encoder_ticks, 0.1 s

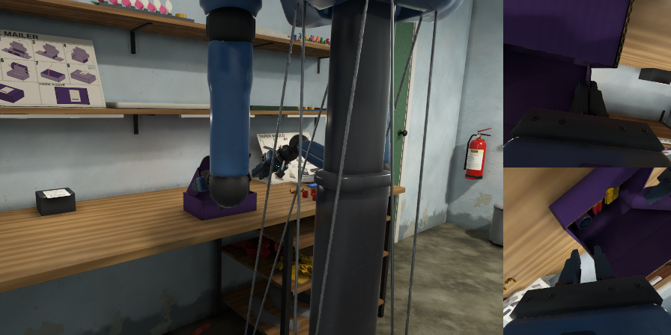R joints -6 -16 122 16 -54 15, 493 -118 156, 74 31 -59, -1 89 46, 27. L joints -25 -10 99 -59 -35 66, 550 118 116, 94 10 -32, -12 99 -2, 7. Torso joints 732. Base. Camera -677 590 424, 85 -49 -17, -50 -87 2
1975,1863,3437,2234,1429,2223,27,1766,1929,3172,1376,1653,2799,7,732,0,0,2048

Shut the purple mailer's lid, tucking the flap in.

2078,1918,3439,2412,1229,2247,30,1766,1929,3171,1378,1653,2798,6,732,0,0,2048
